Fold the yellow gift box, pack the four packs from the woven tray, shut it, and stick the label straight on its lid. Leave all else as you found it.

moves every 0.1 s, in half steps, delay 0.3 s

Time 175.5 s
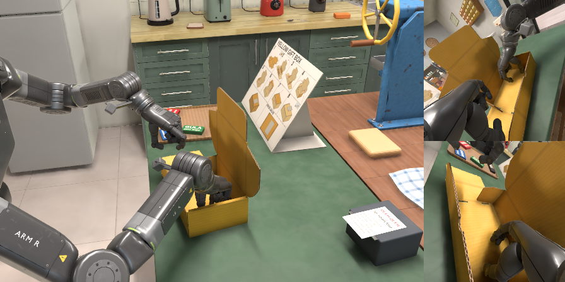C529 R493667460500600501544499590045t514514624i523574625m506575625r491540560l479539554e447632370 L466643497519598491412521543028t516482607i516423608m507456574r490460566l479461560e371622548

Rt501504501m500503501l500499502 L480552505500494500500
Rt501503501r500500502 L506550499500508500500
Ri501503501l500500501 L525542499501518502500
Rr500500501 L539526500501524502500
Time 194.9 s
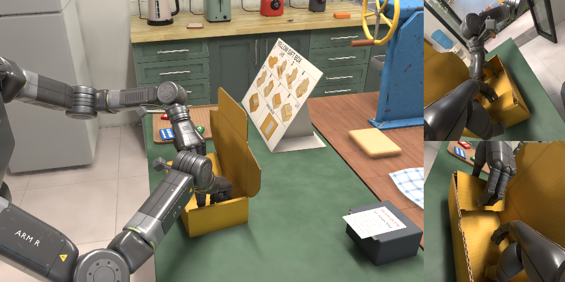C529 R493667460500600501544499590048t514513623i524577625m506576625r490542560l479540555e447631371 L477656490505599490458511590048t515485624i523421625m507421626r491459565l479461560e394622538

L499502503496500498500t502473494i499512498m499514496r500500498l500500498
L499502503496500498500i499510498m499512497r499500497l501500497
Lt503476494i499512498m500511498
L503498498495500499500t503476493i499510498m500509499r500500497l501500497
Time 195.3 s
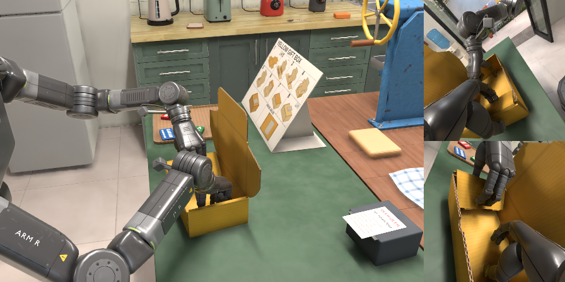C529 R493667460500600501544499590048t514513623i524577625m506576625r490542560l479540555e447631371 L477656491504599490460511591041t515482624i523426625m506424625r491459565l479461559e395622538

L502498496495500499500t503476492i500509498m500508498r500500497
L501498495495502499500t503474491i500508498m500508498l500499498
L503498493495502499500t503473490i500508498m500507498r500499498
L503498493495500499500t503472490i499509498m500508498l500499499
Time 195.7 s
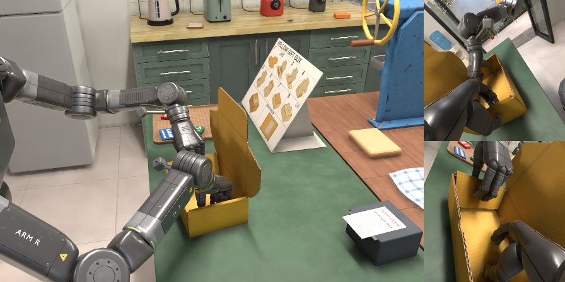C529 R493667460500600501544499590048t514512623i524576625m506575625r490542560l479540555e447631370 L476657493506599487459514590018t515471623i522438623m506437623r490459561l479461556e394623538

L501498495495500496500t504471488i499510497m499509497r500499498l500499499
L501498495495502496500t504470487i498511496m499510496l500499499
L501498495495502499500t504470487i498512496l500499499
L501498495495500499500t504470487m500511495
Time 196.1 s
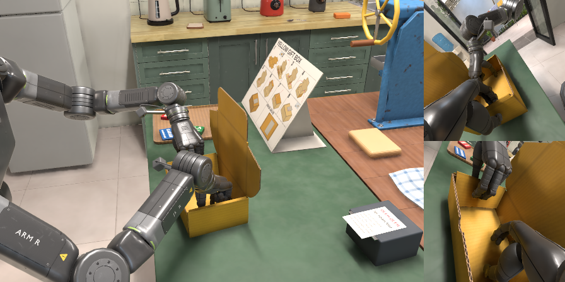C529 R493667460500600501544499590048t514512623i524576625m506575625r490542560l479540555e447631370 L476657493506599485460517590015t515468623i523439624m506438624r490458559l479460554e393623538

L502500492504500502500t504469486i499513495m500512495l500500499
L502500492517502509500i499514494
L504502491525502511500t505469485m499513494r500499499e527476503
L504502491529500513500t504469484i498514494
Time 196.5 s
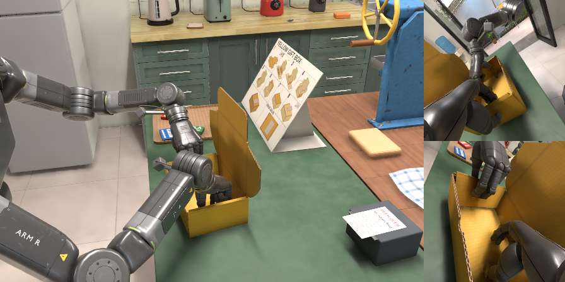C529 R493667460500600501544499590048t514512623i524577625m506575625r490542560l479540555e447631370 L476657493508598482460519590013t514467623i523439624m506438624r490458558l478459553e391624539

L504502491529500513500t504468484m499512494
L504504491529500513500t505466483i497516494m499515494
L504504491529500513500t505466483i497516494l500499499
L503504489530500515500t505466482i497516494m499514494r499500500
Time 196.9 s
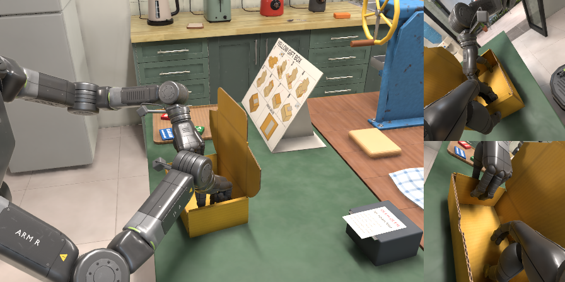C529 R493667460500600501544499590048t514512623i524576625m506575625r490542560l479540555e447631370 L476658494500600501460499592008t515464622i524442623m506440623r490457557l478459552e396620539

L504506491530500515500t505465481i497516493m499514493
L503508493530500515500t505464480r500500499
L502508496523500512500t506463479
hold
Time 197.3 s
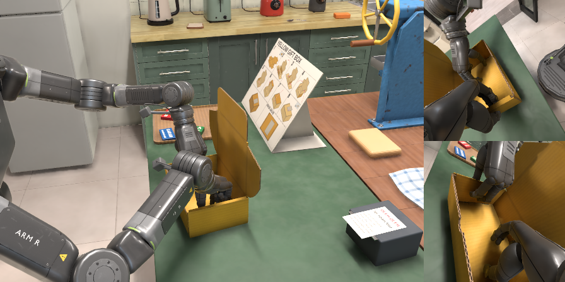C529 R493667460500600501544499590048t514512623i524577625m506575625r490542560l479540555e447631370 L476658494491597522461476589004t515463622i522445623m505443623r490457557l478458551e403616536

hold
L501506502493498497500
L500506504484498493500
L500506507479498492500
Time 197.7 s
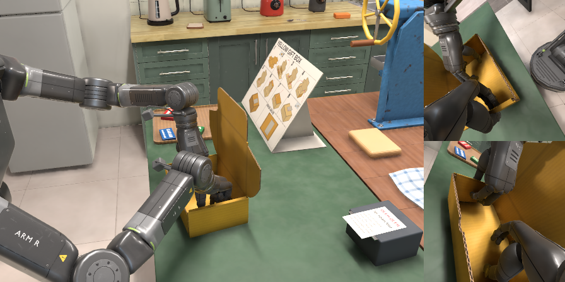C529 R493667460500600501544499590048t514513623i524577625m506576625r490542560l479540555e447631371 L475658494486593533463464586005t514464623i521445623m504442623r490457556l478458551e408614533

L500508507479500492500
L500508507478500490500
L500508507476500491500
L501510506475500489500t506465480
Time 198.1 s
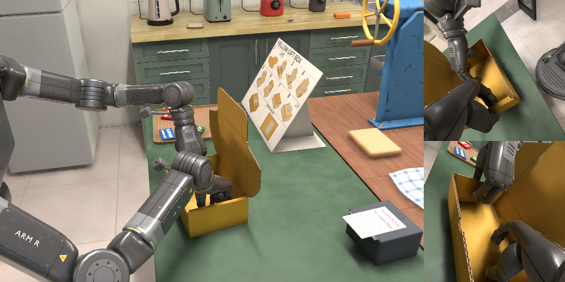C529 R493667460500600501544499590048t514513623i524577625m506576625r490542560l479540555e447631370 L475658494491598520461478590004t514462622i521444623m504442623r490457556l478458551e404616536

L501510506478498490500
L500510504485498495500
L500514504
L502520503500498504500
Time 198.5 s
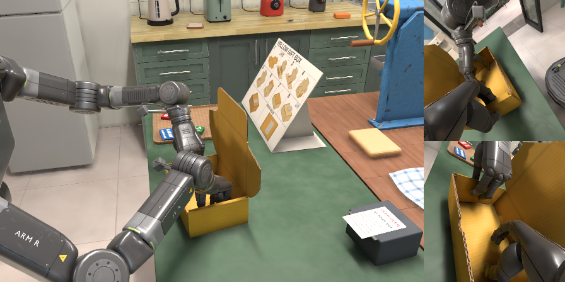C529 R493667460500600501544499590048t514513623i524577625m506576625r490542560l479540555e447631370 L475658494500600504461497592003t514462622i521444624m504443624r490456556l478458551e398619539

L500528504504496507500
L500536504507496508500
L499544505508498509500t507465480m501515491
Rt502505501
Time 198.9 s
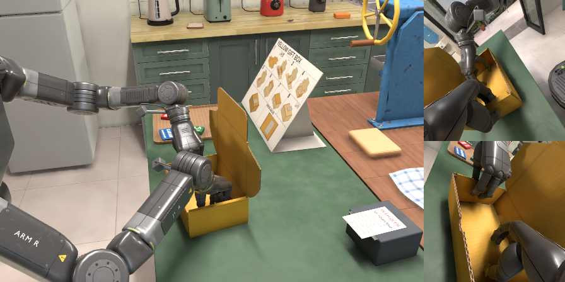C529 R493667460500600501544499590048t514514623i524577625m506576625r490542560l479540555e447632370 L475658494501600502462499592003t514462622i521444624m504443624r490456556l478458551e396619539

Rr500500501l500500501
Rt502504501i500500501
Rt502503500m501500500r500499502
Ri500501500l500500501 L497544507t506467482i499514493m501513492
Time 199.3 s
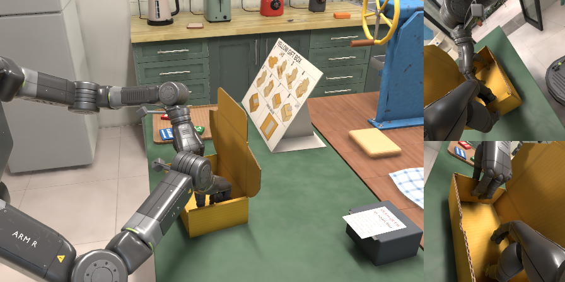C529 R493667460500600501544499590047t513515624i524576625m506577625r490541561l479540555e447631371 L475658494500600507461494592003t514462622i521444623m504443623r490456555l478458551e398619538

Rt502503500m500501500r500499502l501500502 L497544507501496506500t504474488i500511496m501510495
L495546508t503481493i501507498m501506497
Rt502502501 L495548508t502485495i501504499m500504498
Rt502503501 L495550508501498509500t502488496i500503499m500503499
Rt502504501m500500501 Lt502489497i500501500m499501500
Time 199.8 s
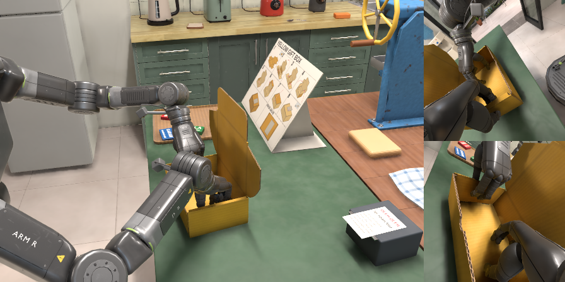C529 R493667460500600501544499590048t513514623i524577625m506577625r490540563l479540557e447631371 L475658494500600508461493592003t515462622i522444623m506443623r490457555l478458551e398619538

Ri500500501m500499500l500500499 L493548509t502490497
Rr500501499 Lt502491497i499500500m500499500
Lt501491497i500499500
Lt501492498
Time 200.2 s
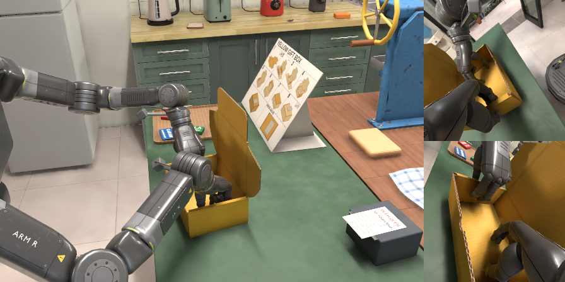C529 R493667460500600501544499590047t514515624i524577625m506577625r490540564l479540557e447631371 L476659494500600509461492592006t515465623i523445624m506444623r490457553l478458551e398619538

Rt501503500m500501500
Lt501492498m500500501
Ri500501500r500500501l500500501
Rt501502501 Lt501492498
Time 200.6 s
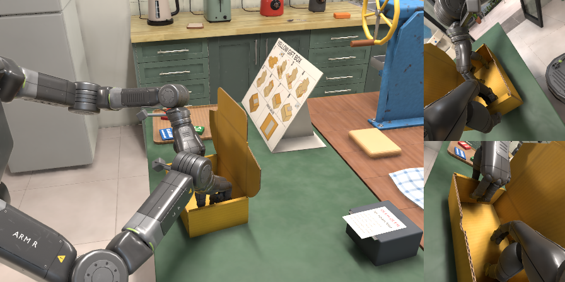C529 R493666460500600501544499590047t514515624i524577626m506577625r490541563l479540557e447631371 L476660494500600510461491592008t515466623i523444624m506443623r490457553l478458551e398619538

hold
Rl501499501 Li500499500m500499500
hold
Rr500499501
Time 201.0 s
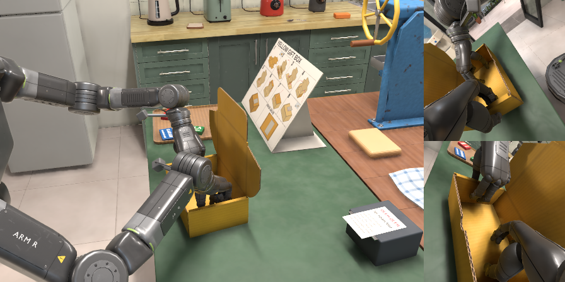C529 R493666460500600502544499590048t514515624i524577625m506578625r490541564l478540557e447632371 L476660494500600510461491592008t515466624i523444624m506443624r490457553l478458551e398619538

hold
hold
Lt501493498
hold
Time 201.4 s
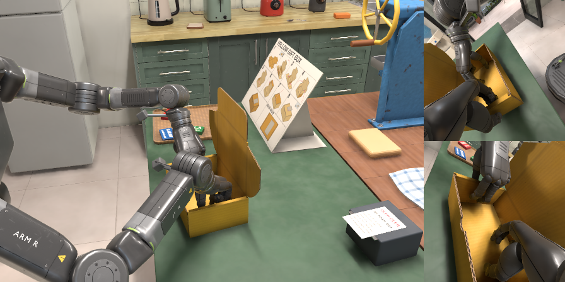C529 R493666460500600501544499590048t514515624i524577625m506578625r490540565l479539558e447631371 L476660494500600509461491592009t515466624i523443624m506442624r490457553l478458551e398619538

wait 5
Lr500500502
L493530509497498507500t501494498i500499500m500499500r500501502
L497520507499498505500t501500500i500495501m500496501r500501505l500501501
L501510502499500503500t500506501i501491502m500492502r500502509l501503505
L502500499498500501500t500507501i501491501m500492501r500502509l501502505
L503488498t500507501r500502509
R499532494 L503476501498498501500t500503500i500498500m500498500r499501507l501500502
L504444500
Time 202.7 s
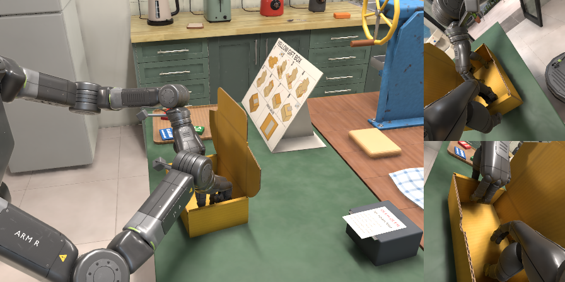C529 R493666460499600501544500590048t514514624i524576625m506578625r490540565l479539558e447631371 L476660494500599511461490592015t515468624i523438625m506438625r490458555l478460553e398619538

L504416507497498499500t500495500i500502500m500502500r500500503l501500503
L504416537493486497500t500494500i500505500m500505500l500500503
L502430571489472493500
L505440587486466492500t500495500i500505500m500505500
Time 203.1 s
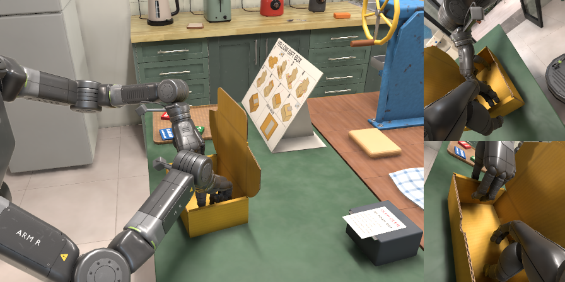C529 R493666460499600501544500590048t514513624i524575625m506578625r490540565l479539558e447631371 L476654494500600510461491592026t515474624i524433625m506433625r490460565l479461557e399617539

L512442591486464492500t500496500i500505500m500505500e460472538
L524448588486464492500t500496500i500505500m500505500
L536452584485464490500t500496500i500505500m500505500
L548460569485466490500t500496500i500505500m500505500
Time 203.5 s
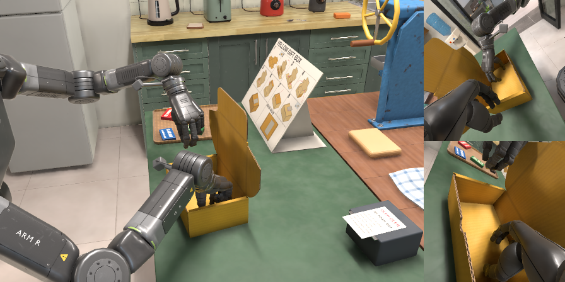C529 R493666460499600501544500590048t514513624i524575625m506578625r490540565l479539558e447631371 L476638505504600503446499584015t515467624i524438625m506438625r490460566l478461560e394611545

L558470554488466491500t500495500i500505500m500505500
L562484526488468491500t500495500i500505500m500505500
L562496498488470491500t500498500i499502500m500501500
L545502471490480494500t501488496i498507498m500506497r500499498l500500499
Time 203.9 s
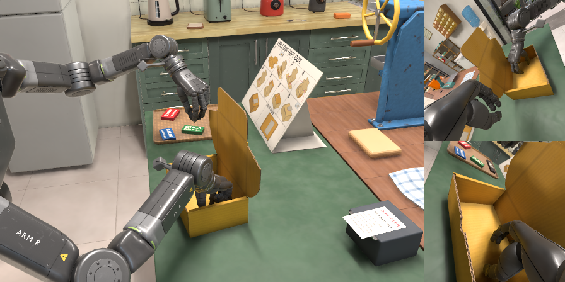C529 R493666460500600501544500590048t513513624i523575625m506578625r490540565l479539558e447632371 L483627523511599494427512567004t515462625i524444626m506444625r490460566l478461560e390607550

L525504452491490496500t503474488i496514494m499513493r500500497l500500497
L497504453491496496500t506461476i495520489m498519488r500500497l501500497
L477504465491498496500t504468482i496517492m497515491r500500497l501499497
L462506479489498497500t503476488i497512495m497510495r500500497l501499498
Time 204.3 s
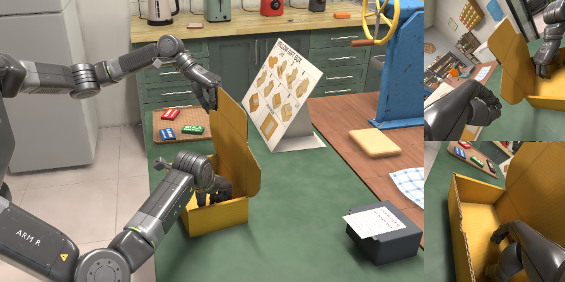C529 R493666460499600501544500590048t514513624i524575625m506578625r490540565l479539558e447632371 L495625524518598488416522549000t515458624i523448625m506448625r490460566l478461560e395608547

L456508480490498499500i497513494m498510494r500500497l501500498
L457508474490498499500t504476488m500511494r500500497l500500498
L463508466490498499500t504476487i497515493m501510494r500500497l500500498
L473506458489498497500t502475486i496517492r500499497l500500498
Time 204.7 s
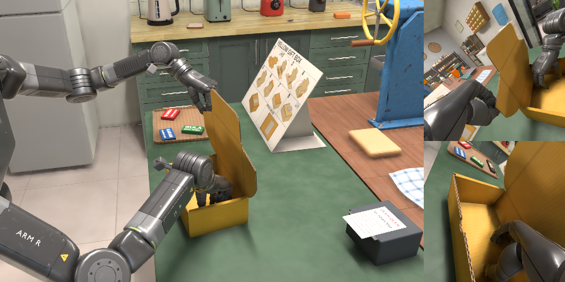C529 R493666460499600501544500590048t514513624i524575625m506577625r490540565l479539558e447631371 L491626516521596481415527545000t515454623i522449625m505451624r490460562l479460556e390612547

Rt502505500 L482502455489498497500t504469482i494519491m498513492l500499498
Rr500500499 L496502454490498499500t505467478i493520489m499514490l500499498
L506502455490498499500t506465476i495524487m499515490r499499499
Rl500500499 L513498460492496498500t504471481i495520490m498512492r499499498l500499498
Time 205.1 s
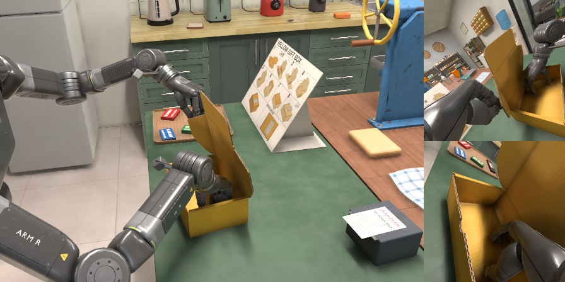C529 R493666460499600501544500590049t513512624i524575625m506578625r490540565l479539558e447632371 L483627510523594475415532541000t516451622i525450625m505454622r490460559l479460553e381615549

L514498469492498498500t503477486i495515493m498509495r500499497
L508500490t501486492i497509497m499505498l500499498
L499500514t498496497i498504499m498500501r500499498l500499498
L487500540t496503499i499501500m498496502
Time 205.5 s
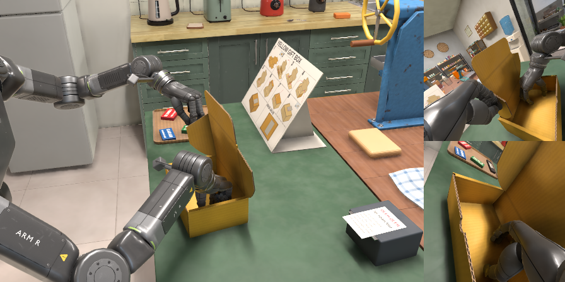C529 R493666460499600501544499590049t514513624i524575625m506578625r490540564l479539558e447632371 L482627501525592469414536537000t516450621i525450625m506455622r490459557l478459551e381618548

L478500557t498505500i500499500m500495503r499498500l500500501
L468500572t498504500r500500503l501501503
L465500574r500501504l501502504
L479498550r500501504l501502504
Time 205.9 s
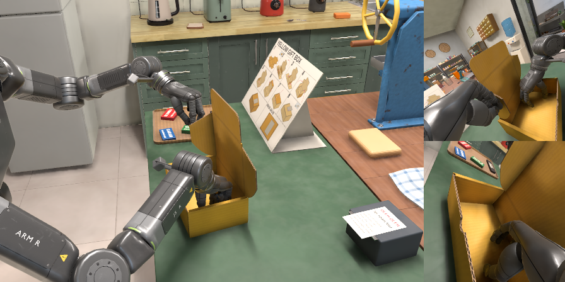C529 R493666460499600501544499590049t514513624i524575625m506578625r490540564l479539557e447632371 L482626502526591467415538536000t516452621i525449626m505455623r490458554l478457549e379618548

Lm499496502r500501503
hold
Lr500500501
Lr500500501l500500501
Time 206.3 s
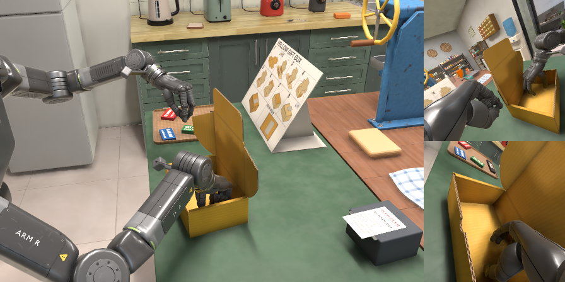C529 R493666460500600501544499590049t513513624i524575625m506578625r490540564l479539557e447632370 L475626516526591467415538536000t516454621i526448626m505454623r490458558l478459553e370614553

Li499501500m500496502
L511482487501494502500t498504500i500500501m499495502r500500501
L525450464505484501500t498512502i501494501m499489503r500500502l500500502
L538426447508476502500t498519502i501487502m500483503
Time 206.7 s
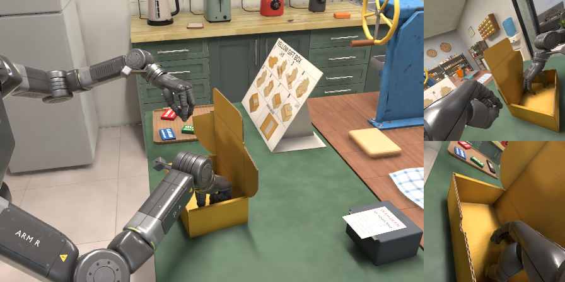C529 R493666460500600501544499590048t514513624i524575625m506578625r490540564l479539557e447632370 L475626516526591467415538536000t516454621i526448626m504453624r490459560l478460554e370614553

L541418441509474504500t499518502i500485501m501484501r500500502
L541416441508474505500t500511501i500486501r500500502l500500502
L541418443508474505500t501504501i499491499m501496499r500500502
L541420443509474504500i499498498m501499499r500500502
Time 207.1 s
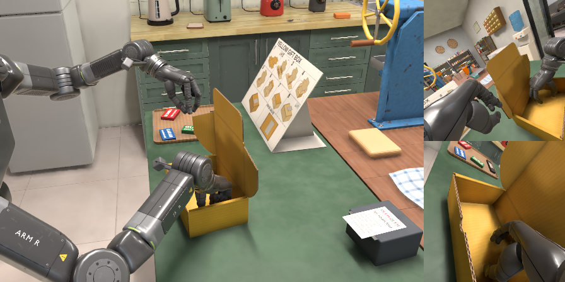C529 R493666460500600501544499590049t514513624i524575625m506578625r490540564l479539557e447632370 L480615509528592474410535527012t514468622i526442628m504439627r490459562l478460556e376612553

L541424441509474504500i499501498l501500501
L544436441508474502500t500499501m501500500r500501501
L547456442508474502500r500501501l501501501
L550476440509474504500r500501501
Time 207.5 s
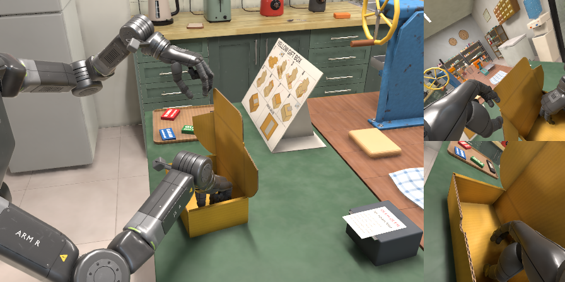C529 R493667460500600501544499590049t514513624i524575625m506578625r490540564l479539557e447632371 L488598497530594485406531511027t514475624i525432627m505433626r490459564l478460558e396606547

L553488441508474505500t501499500i499500499m501501499
L551498444508476505500
L546508452508480502500
L533520466505486501500t500499500
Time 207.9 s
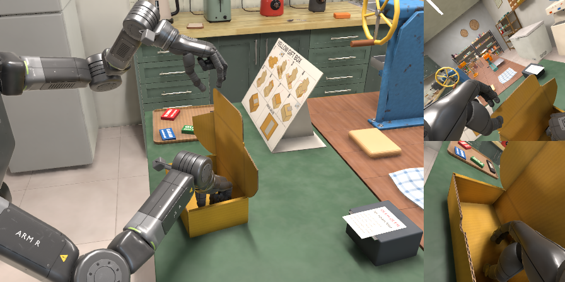C529 R493667460499600501544499590049t514513624i524575625m506578625r490540564l479539557e447632371 L497589485529596497404529495026t514474624i524433626m506433626r490460566l479461559e416597535

L517532485
L506534499500498500500t500495500i500503500m500504500
L502520503
L501510502t500496500m500504500
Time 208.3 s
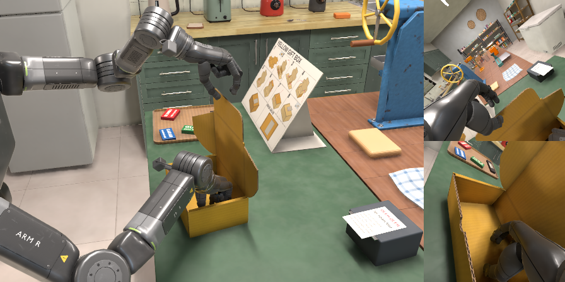C529 R493667460499600501544499590048t514513624i524576625m506578625r490540564l479539557e447632371 L505592476527596505405527483025t515473624i524433625m507434625r490460566l479461559e426593523

Rt501506500i499500500m500499500r500501499l500501499 L501506502t500496500i500503500m500504500
Rt501507500r500501498 L503506501t500496500m500504500
Rt501508500i500499500l500501498 L503504501t500496500i500503500m500504500
Rm500499500r500500498 L503504501t500496500i500503500m500504500
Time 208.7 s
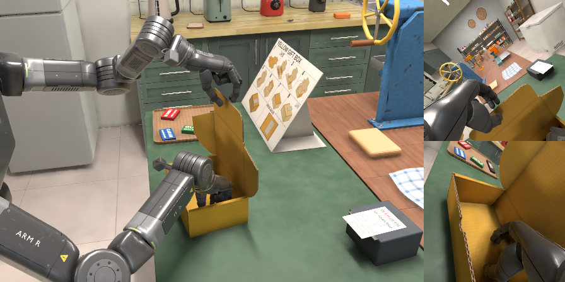C529 R493666460499600501544499590049t514513624i524576625m506578625r490540564l479539557e447632371 L505596476527596505405528483016t515468624i524436625m507438625r490460566l479461559e426596523

Rt501507500 L503506501t500496500i500503500m500504500
L489508497501500497500t500496500i500503500m500504500e493502509
Rt501506500i499500500 L468510489501500495500t500496500i500503500m500505500
Rt501505500m500501500 L450512483501500490500t500496500i500503500m500505500
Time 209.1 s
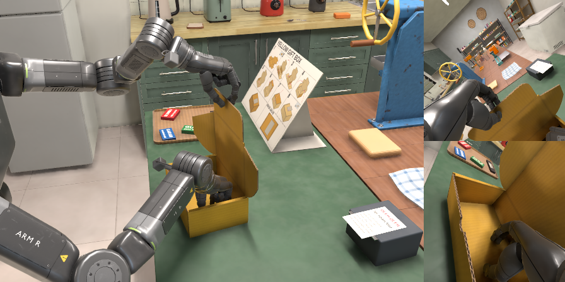C529 R493667460499600501544499590048t514513624i524577625m506577625r490541561l478540555e447632371 L505596476527596505405528483007t515463624i524440625m507443625r490460566l479461559e425597523

Rr500500501l501500501 L446514479501500490500t499500500i500504500m499500500
Ri500501500 L456520484503500486500t500498499i500499500m499502499
Ri500500501 L473528490505500476500t501482493i498507497m499509495r500500499l500500499
Rt501507500i500499500m500499500 L488534495505500469500t504466483i497514493m499517490r500500497l500500497
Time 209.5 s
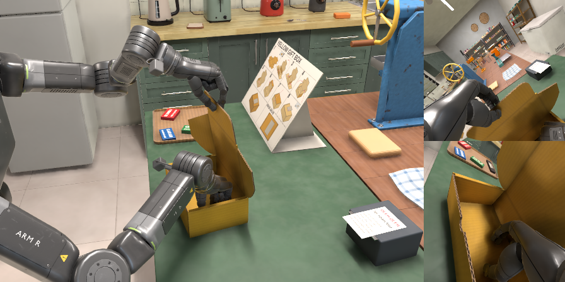C529 R493667460499600501544499590048t514513624i524577625m506576625r490541561l478540555e447631371 L497598473533594505407533483001t515460625i524443625m507446626r490460566l479461559e423599525

Rt501508500r500500499l500500499 L498542501507500465500t506459474i496521490m498523486
Rt501507500 L510554506507500465500t506461475r500500497l501500497e457546518
L520568509507500468500t506461475m499522487r500500497l501499498e455550515
Rt502504500i500499500m500501500 L525584511508500470500l501499498e452556510
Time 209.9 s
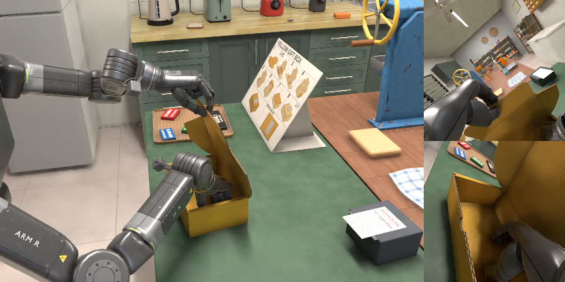C529 R493667460500600501544499590048t514514624i523577625m506576625r490541562l479540556e447632370 L492601471551586508416552485000t515457623i523443625m505446625r490460564l479461557e418606528

Rt502503500r500500501l500500501 L527586510507498468500t506460474r500500497l500500498e453558503
Rt502503501 L518574508505500476500t502477489i498509496m499514494r500500499l500500499
Rr500500502 L512560505t500499500i500499500m500502500r500500501l500500501
Rl501499501 L509548504t500501500
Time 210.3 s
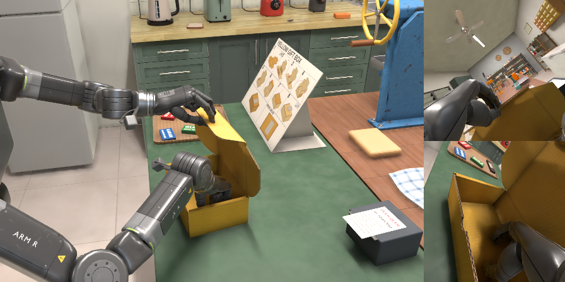C529 R493667460500600501544499590047t513514624i524577625m506576625r490541561l479540555e447632371 L494609473573567513434574488000t516458624i523445624m506444625r490460561l479460555e409616532

L509534504t500499499i500500499m501504499
Rt502505500 L502514499499500510500t500497498i500500499m500506498
L492494495499500510500t500496498i500499500m500505498
Rr500500499l500501499 L488474491498502513500t500505498i500491500m500501497r500500502l500500502
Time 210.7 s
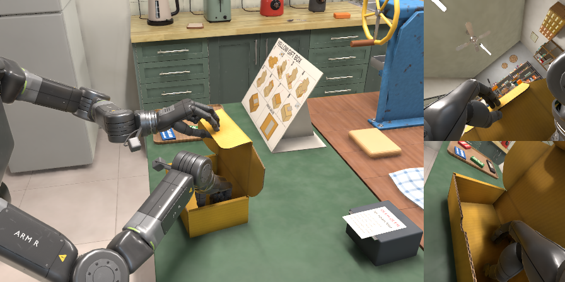C529 R493667460499600501544500590048t514513624i524576625m506577625r490541563l479540557e447632371 L495616473579559514442581489011t516464626i524441625m506436628r491460561l479460555e404622532

L486460492498504515500t499513499i500484501m500495497l500501503
L484450493497504518500i500484500m500493497r500500503e523464507
Rt502506500 L480446493496506521500t499507501i500494501m500493499l500500502e526456508
L472446489497510523500i500502500m500498500r500500502l500500502
